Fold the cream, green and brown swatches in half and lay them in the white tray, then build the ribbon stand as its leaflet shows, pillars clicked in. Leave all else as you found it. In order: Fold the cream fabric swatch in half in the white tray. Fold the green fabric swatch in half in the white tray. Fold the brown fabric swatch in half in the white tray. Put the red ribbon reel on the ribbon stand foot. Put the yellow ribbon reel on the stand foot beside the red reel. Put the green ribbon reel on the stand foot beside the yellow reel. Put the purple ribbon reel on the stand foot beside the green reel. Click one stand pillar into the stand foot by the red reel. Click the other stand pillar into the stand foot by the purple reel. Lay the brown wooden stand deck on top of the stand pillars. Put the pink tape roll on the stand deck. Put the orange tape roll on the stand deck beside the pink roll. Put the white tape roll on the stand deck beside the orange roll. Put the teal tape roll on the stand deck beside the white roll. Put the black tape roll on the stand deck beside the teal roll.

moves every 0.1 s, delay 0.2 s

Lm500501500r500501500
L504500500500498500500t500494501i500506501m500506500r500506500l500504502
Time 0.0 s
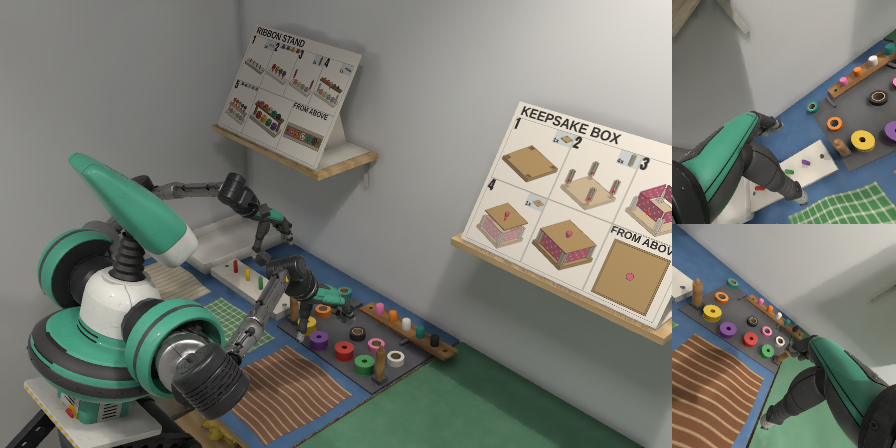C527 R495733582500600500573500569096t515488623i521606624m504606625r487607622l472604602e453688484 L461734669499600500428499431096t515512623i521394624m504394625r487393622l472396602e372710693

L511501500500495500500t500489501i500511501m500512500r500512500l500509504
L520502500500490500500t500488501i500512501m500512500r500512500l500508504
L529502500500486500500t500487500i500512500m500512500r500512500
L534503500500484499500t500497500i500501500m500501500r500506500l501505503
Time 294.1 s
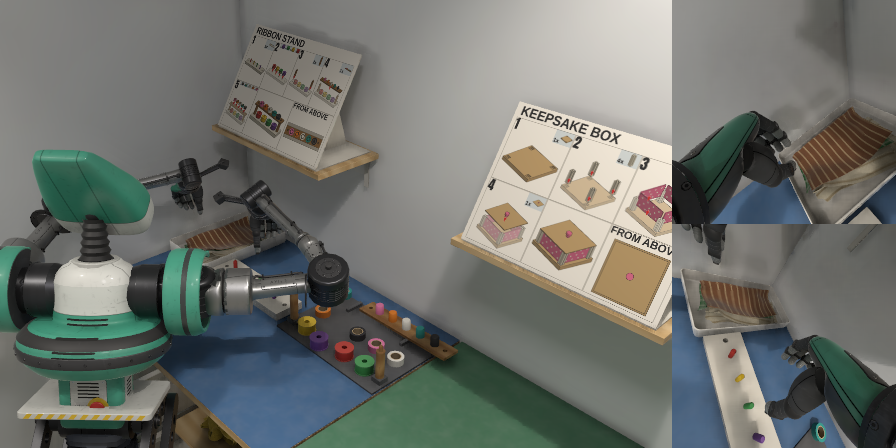C527 R451745699500600500513500599070t515504625i521589626m504589626r488590622l472592608e498719607 L400740738511597521550514414022t515472624i521434626m504434625r487434622l473432609e330707670

B500506462
B501507450
B501509440
B501510431
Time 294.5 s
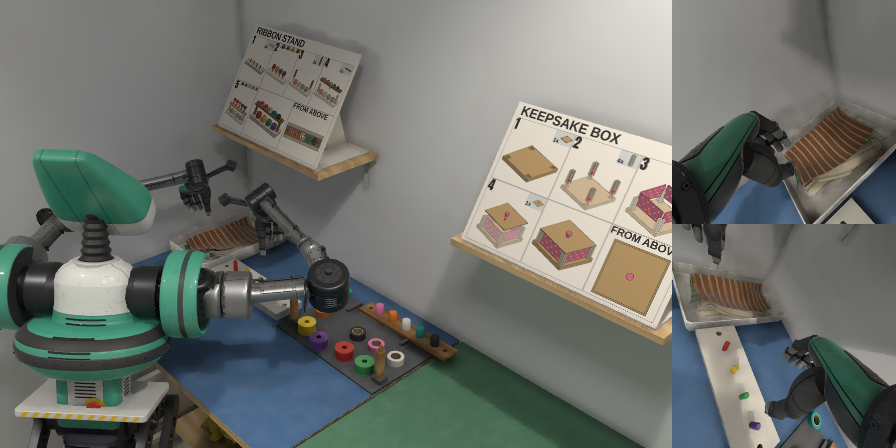C527 R459745692500600500521500598070t515504625i521589626m504589626r488590622l472592608e499719595 L411740735512597521543513411022t515472624i521434626m504434625r487434622l473432609e338707674

B500511424
B501512419
B501512417
B501512418
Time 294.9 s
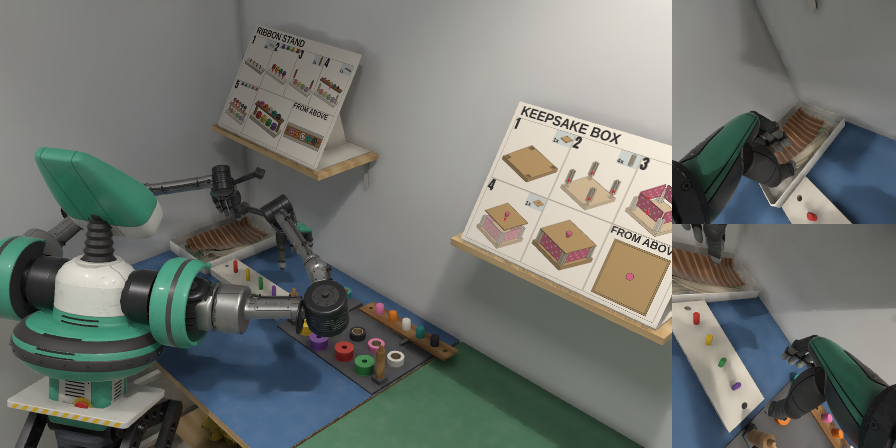C527 R476745673500600500540500592070t515504625i521589626m504589626r488590622l472592608e496719568 L438740725516597518524513404022t515472624i521434626m504434625r487434622l473432609e354707678

B500512421
B501511426
R499499500 B501510434
B501508443
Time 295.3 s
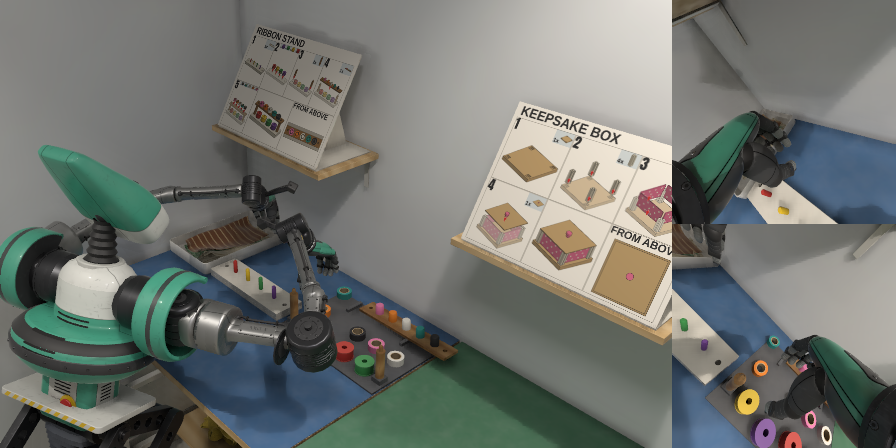C527 R491745647500600500559500581070t515504625i521589626m504589626r488590622l472592608e486719541 L465740706520597514502514401022t515472624i521434626m504434625r487434622l473432609e373707680

B500507454
B500505466
B500503480
hold
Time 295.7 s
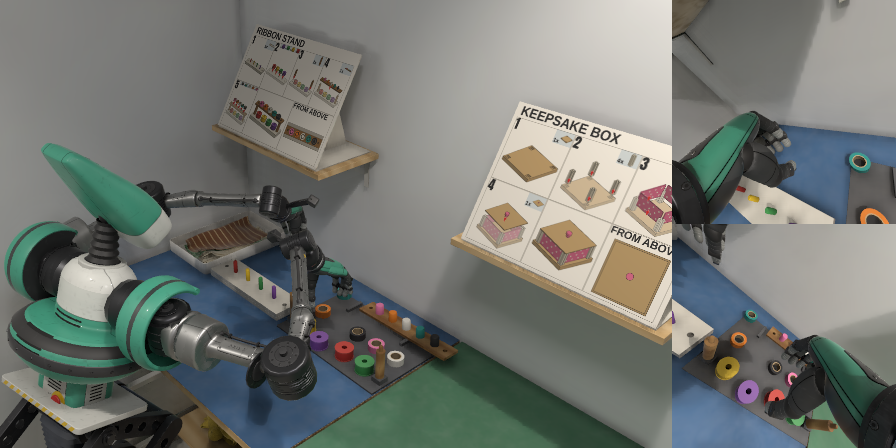C527 R497745628500600500571500571070t515504625i521589626m504589626r488590622l472592608e478719526 L481740690521597511487514402022t515472624i521434626m504434625r487434622l473432609e385707679

hold
hold
hold
hold
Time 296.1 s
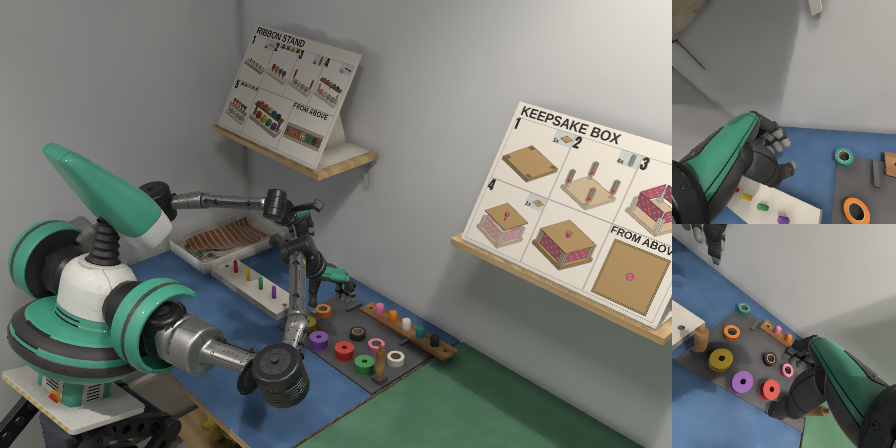C527 R498745625500600500572500569070t515504625i521589626m504589626r488590622l472592608e477719525 L483740688522597510485514402022t515472624i521434626m504434625r487434622l473432609e386707679

R500501500 L500501500
Re499496499 Le500498499
Re498492498 Le499495497
Re497488497 Le498492496
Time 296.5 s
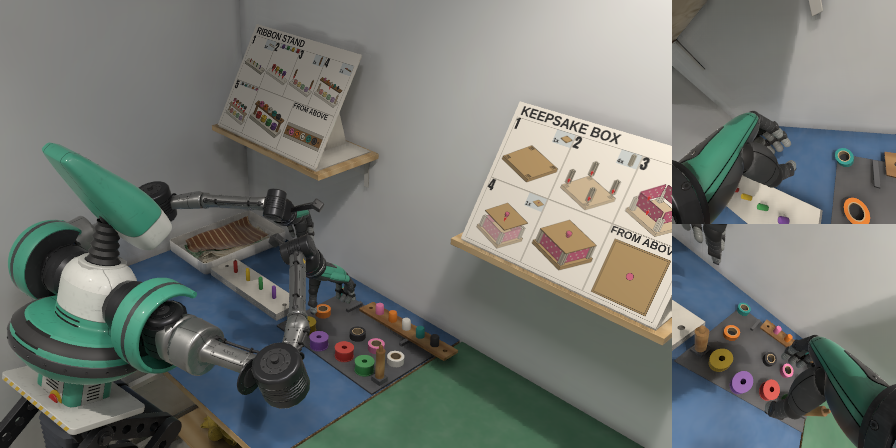C527 R498746625500600500572500569070t515504625i521589626m504589626r488590622l472592608e477719525 L483740688522597510485514402022t515472624i521434626m504434625r487434622l473432609e386707678

Re497486497 L499501499e498492495
Re497483496 Le498490494
R500501500e496480496 Le498488493
Re496478496 Le498487492
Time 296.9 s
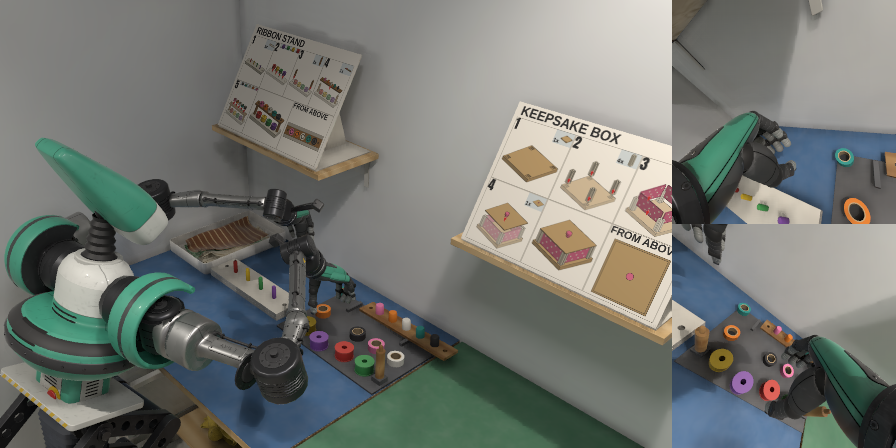C527 R498745625500600500572500569070t515504625i521589626m504589626r488590622l472592608e476713523 L483740688522597510485514402022t515472624i521434626m504434625r487434622l473432609e385704677

R499501500e497478497 Le498487491
Re497477497 Le498486490
Re497477498 Le498486489
Re497476498 Le498486489
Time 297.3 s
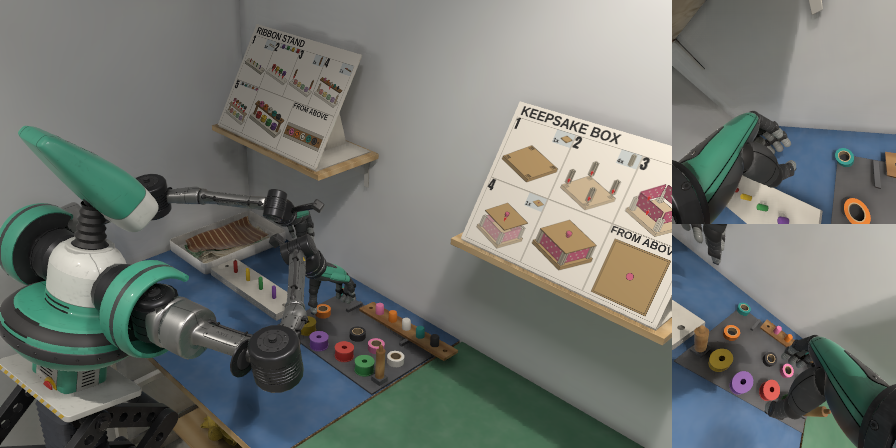C527 R498745625500600500572500569070t515504625i521589626m504589626r488590622l472592608e475704522 L483740688522597510485514402022t515472624i521434626m504434625r487434622l473432609e384698673

R499500499e498477499 L500500500e499486489
Re498479499 Le499487489
Re498481500 L500499500e499488489
Re498482500 Le499489490
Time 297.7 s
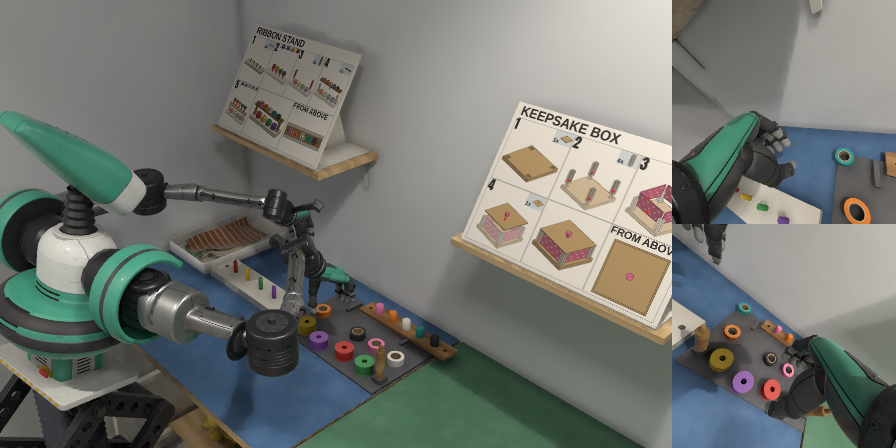C527 R498745625500600500572500569070t515504625i521589626m504589626r488590622l472592608e474695522 L483740688522597510485514402022t515472624i521434626m504434625r487434622l473432609e383692668

Re499484501 Le500491491
R500499500e499487501 Le500493492
R500498500e499490500 L500498500e500494493
Re499492500 Le500495495
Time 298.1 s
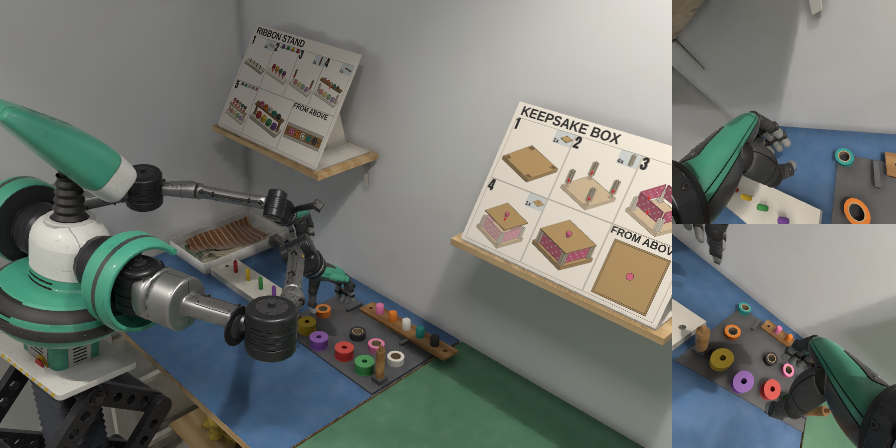C527 R498746625500600500572500569070t515504625i521589626m504589626r488590622l472592608e473688522 L483740688522597510485513402022t515472624i521434626m504434625r487434622l473432609e383689664

hold
hold
hold
hold
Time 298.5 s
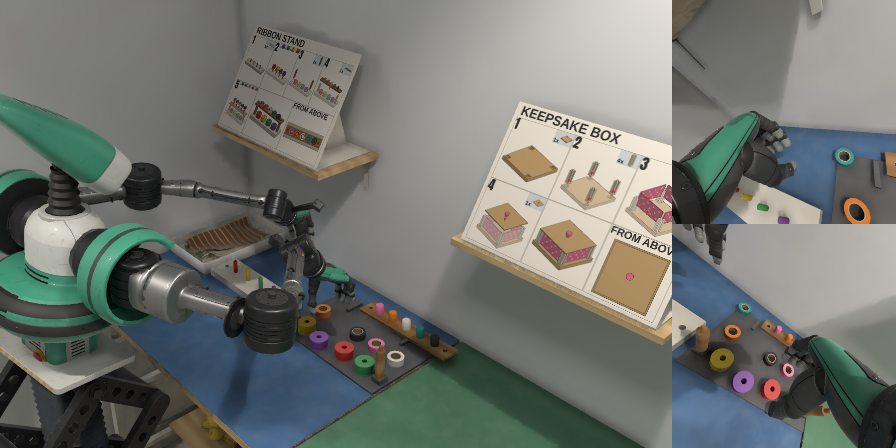C527 R498745625500600500572500569070t515504625i521589626m504589626r488590622l472592608e473686523 L483740688522597510485514402022t515472624i521434626m504434625r487434622l473432609e383688663

hold
hold
L499500499
L497505496497501501500
L494513490494503501500e493510509
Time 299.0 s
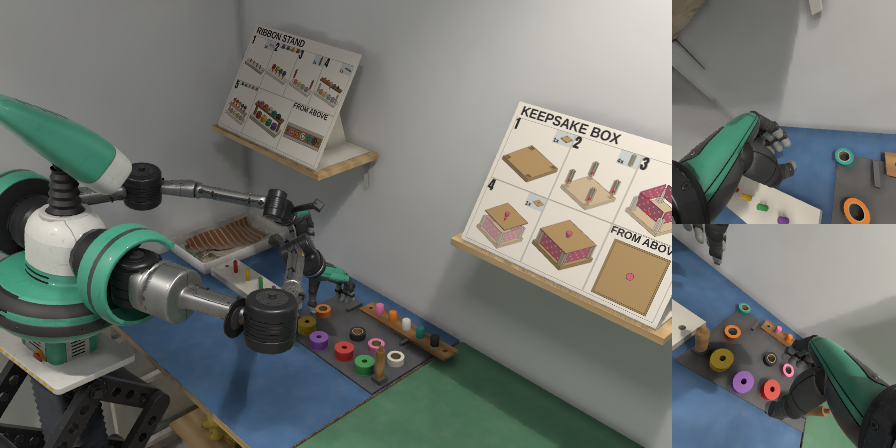C527 R498745625500600500572500569070t515504625i521589626m504589626r488590622l472592608e473686523 L483740688522597510485514402022t515472624i521434626m504434625r487434622l473432609e383687663

L490519485490505501500e487518515
L486520482488507501500e482525519
L482517482486507499500e477530522
L479510485486507497500e471534523
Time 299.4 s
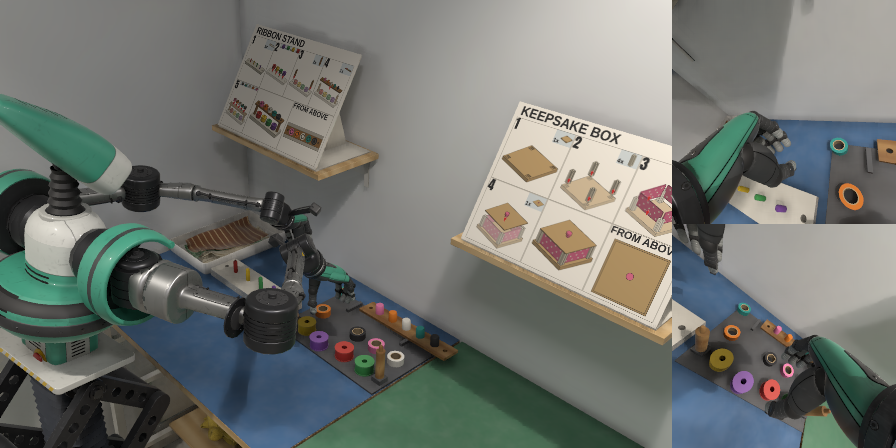C527 R498745625500600500572500569070t515504625i521589626m504589626r488590622l472592608e473686523 L480746683521598499480504402022t515472624i521434626m504434625r487434622l473432609e379694668

L475501493487506494500e464537523
L470492504489505492500e459539520
L465484516492502490500e455539517
L460479526495500490500e453536513
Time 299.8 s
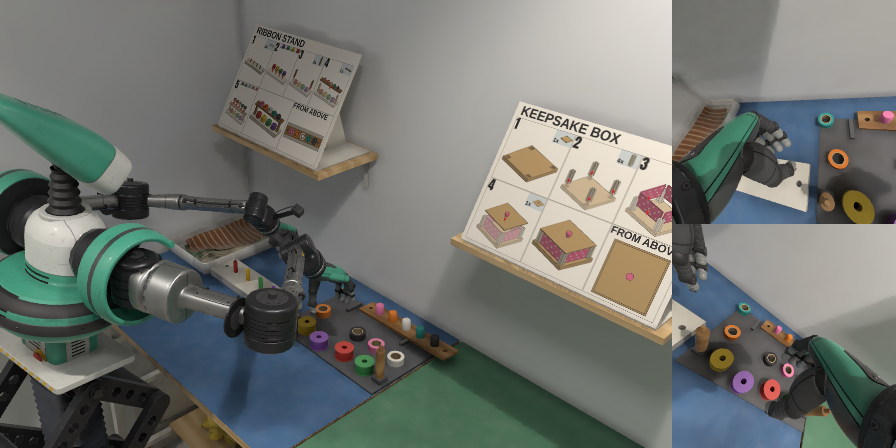C527 R498745625500600500572500569070t515504625i521589626m504589626r488590622l472592608e473686523 L471749677525595480470487405022t515472624i521434626m504434625r487434622l473432609e365708678

L457477533499498490500e453532510
L455476535502496491500e455526507
L457478533504495493500e459520504
L462481528505496495500e467514501
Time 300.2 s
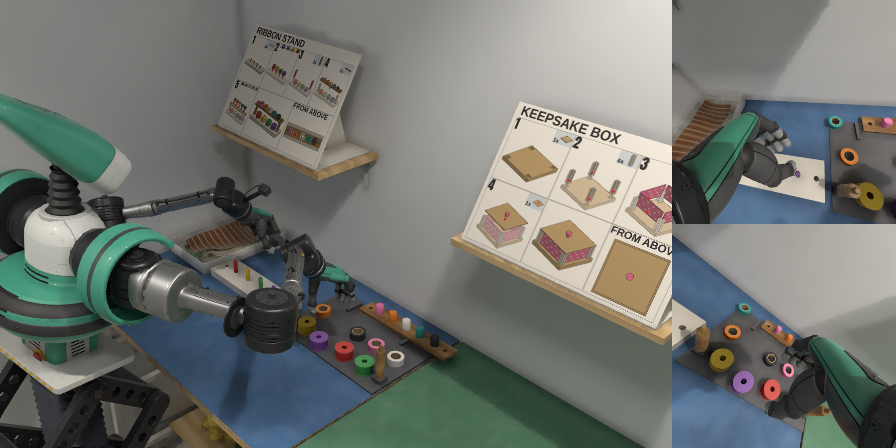C527 R498745625500600500572500569070t515504625i521589626m504589626r488590622l472592608e473686523 L456740688538589475469487406022t515472624i521434626m504434625r487434622l473432609e346722682

L471486521504497496500e475509500
L482491512503498498500e485506500
L492496505
hold
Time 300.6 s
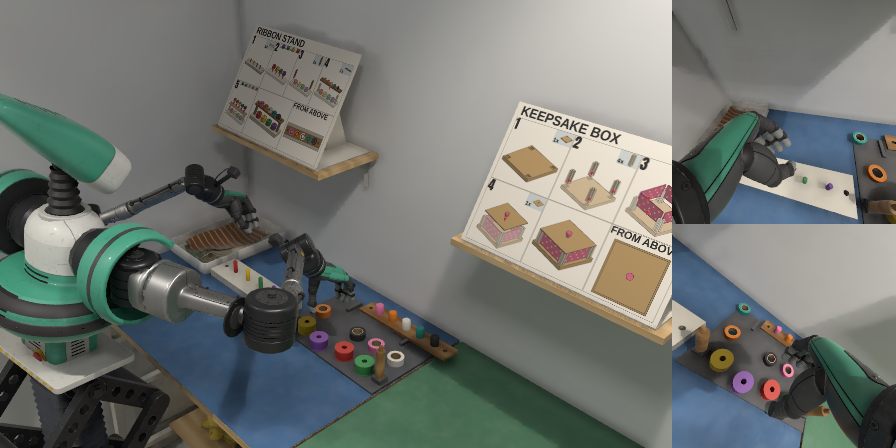C527 R498745625500600500572500569070t515504625i521589626m504589626r488590622l472592608e473686523 L442733698546587483474495404022t515472624i521434626m504434625r487434622l473432609e334726682

hold
hold
hold
L500501498499500500500
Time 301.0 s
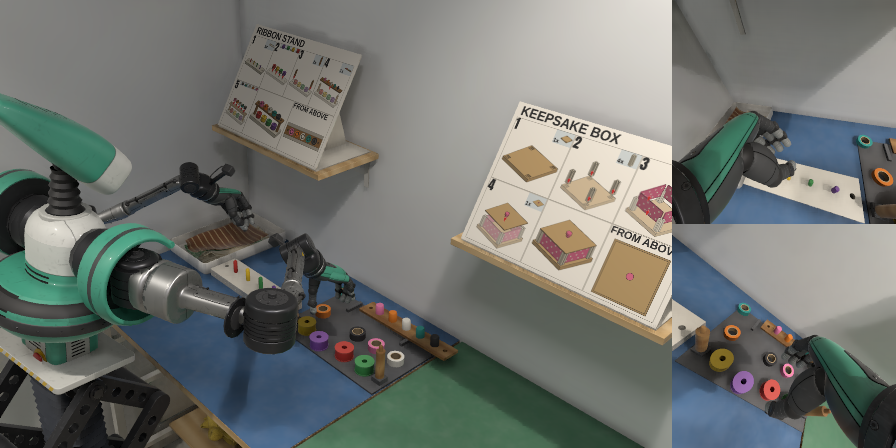C527 R498745625500600500572500569070t515504625i521589626m504589626r488590622l472592608e473686523 L441733699546587484474496404022t515472624i521434626m504434625r487434622l473432609e334726683

L500505495497503500500
L499512489493506499500e497512491
L498518484489509498500e495520485
L496522479486512496500e493525480
L494524477484514494500e489528476
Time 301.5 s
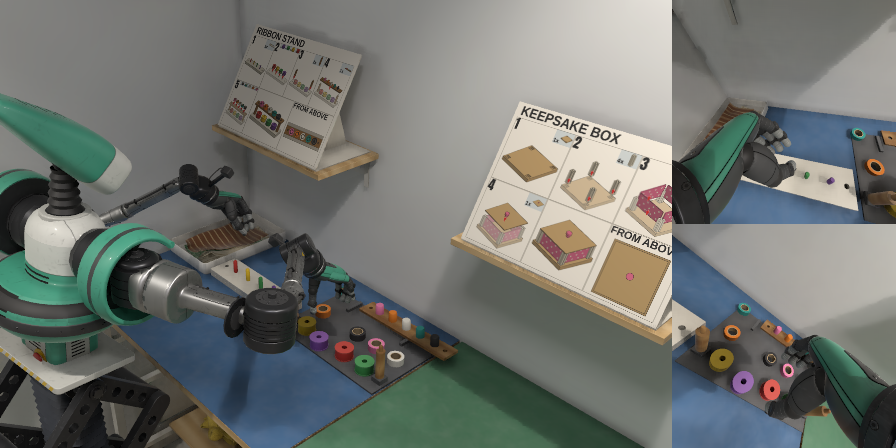C527 R498745625500600500572500569070t515504625i521589626m504589626r488590622l472592608e473686523 L440737695545585473467487406022t515472624i521434626m504434625r487434622l473432609e333730679

L490524476482514492500e486530471
L486524478481513489500e483531466
L481523483481511486500e479531461
L476522488482507484500e477528458
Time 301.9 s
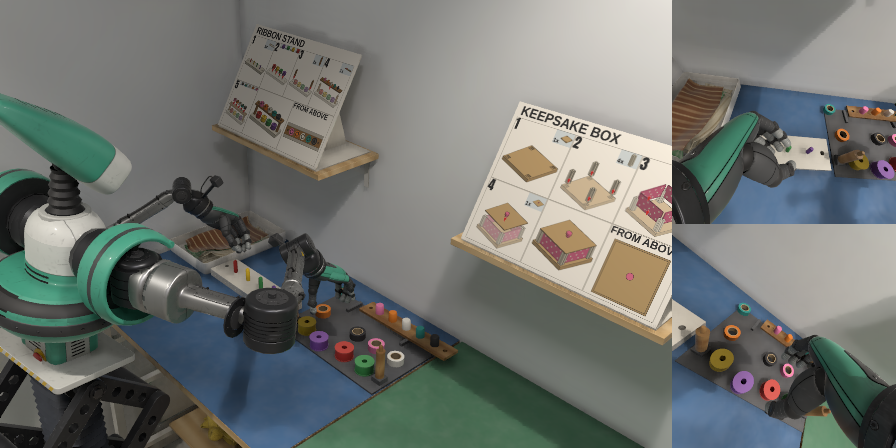C527 R498745625500600500572500569070t515504625i521589626m504589626r488590622l472592608e473686523 L437746684546570445448471420022t515472624i521434626m504434625r487434622l473432609e328742668

L472521494484503483500e475524456
L468521499487500483500e474520455
L465521504490497484500e475516457
L464520507492494486500e476511460
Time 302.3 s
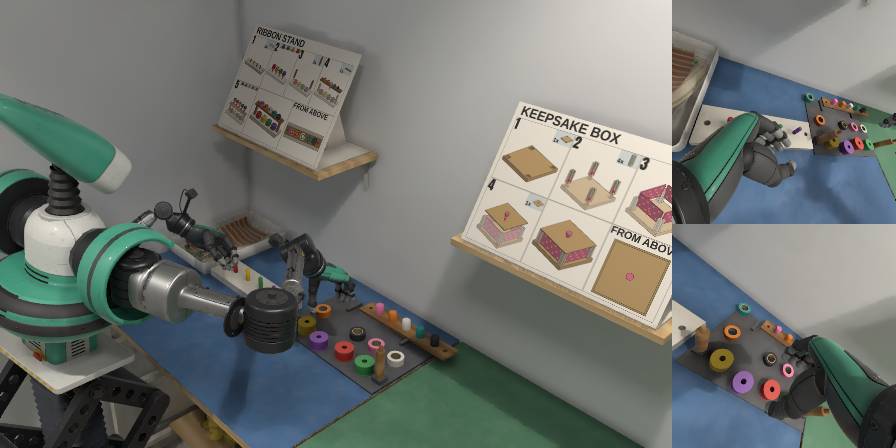C527 R498745625500600500572500569070t515504625i521589626m504589626r488590622l472592608e473686523 L426754680555543429436467431022t515472624i521434626m504434625r487434622l473432609e318752651

L466518508494493488500e479507465
L470516507496493491500e483503471
L476512506498494494500e488502478
L485507504499496497500
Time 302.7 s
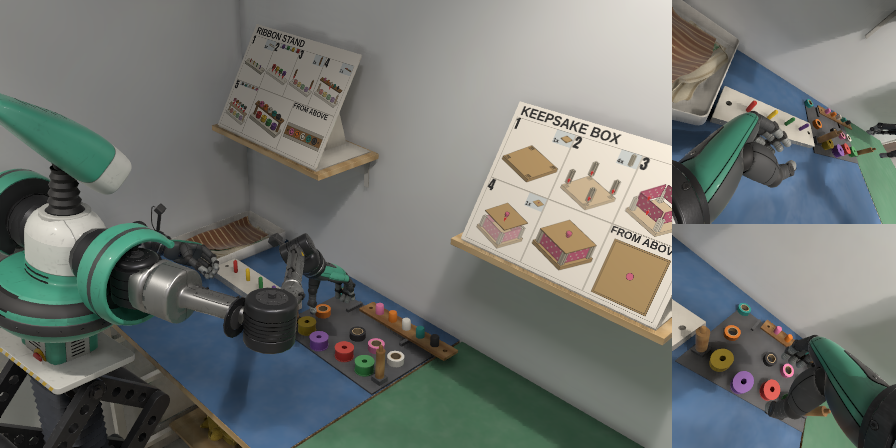C527 R498745625500600500572500569070t515504625i521589626m504589626r488590622l472592608e473686523 L413760684568527431437472427022t515472624i521434626m504434625r487434622l473432609e309756636

L493503501
hold
L500500500
hold
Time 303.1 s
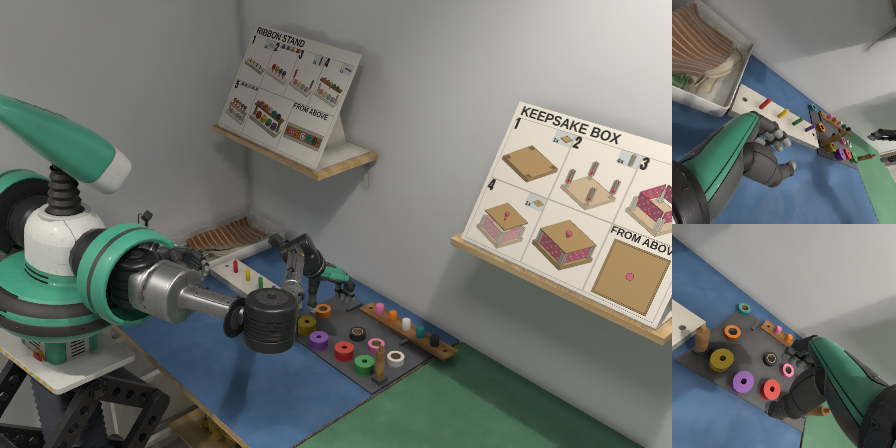C527 R498745625500600500572500569070t515504625i521589626m504589626r488590622l472592608e473686523 L409762685571524434439473425022t515472624i521434626m504434625r487434622l473432609e307756633

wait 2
Rt500497500i501504500m500502500r500496499l500499500
Rt500492500i501509500m501507500r500479493l502486503
Rt500487499i502514499m502513500r501457474l505460495
Rt500487498i502509499m502514499r502457452l507448471
Ri502507499m501510500r501474457l504464452
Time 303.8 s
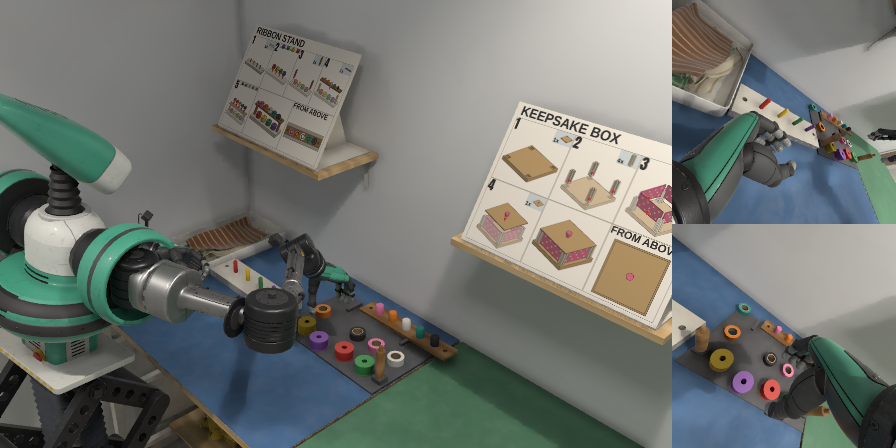C527 R498745625500600500572500569081t515499625i522596626m505594626r488576618l473583610e473686523 L409762685571524433439473425022t515472624i521434626m504434625r487434622l473432609e307756633

Rt500496499r501493472l501488458
Rm500502500l499501481
Rr501500495l500502495
Rl501500498
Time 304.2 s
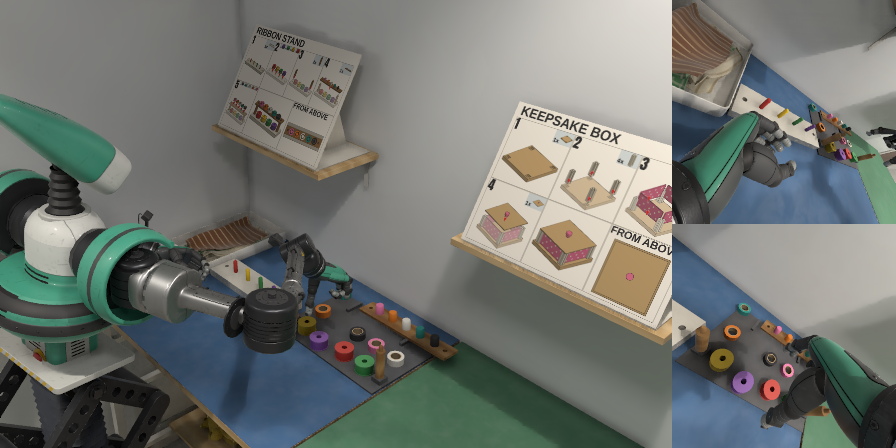C527 R498745625500600500572500569096t515488623i524606624m506606626r490540569l478538563e473686523 L409762685571524433439473425022t515472624i521434626m504434625r487434622l473432609e307756633

hold
Rl501500498
hold
hold
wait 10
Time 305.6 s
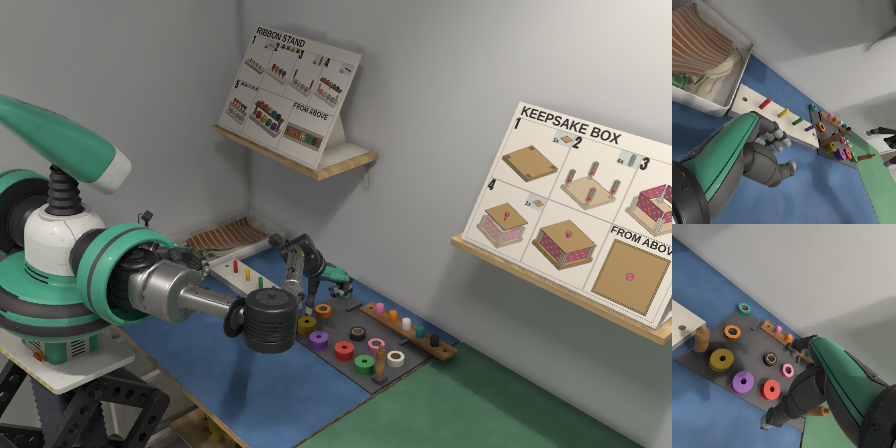C527 R498745625500600500572500569096t515488623i524606624m506606625r491540566l479539559e473686523 L409762685571524433439473425022t515472624i521434626m504434625r487434622l473432609e307756633

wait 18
R503505498t500509502i500493501m500496500
R508511496t500515502i500487501m500490500
R513518494500501501500t500516501i500486501m500488500
R517523493i500490500m500488500
R519526492t500503500m500495500
R518525492501501500500t500501500m500495500
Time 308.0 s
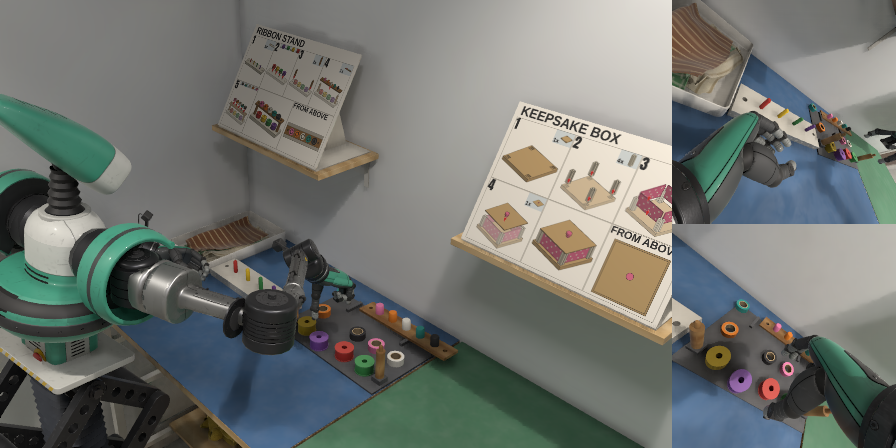C527 R502750623499600500573501568076t515503625i524592625m506596625r491540566l479539559e473687522 L409762685571524433439473425022t515472624i521434626m504434625r487434622l473432609e307756633

R515520493m500496500
R511515495
R506508497
hold
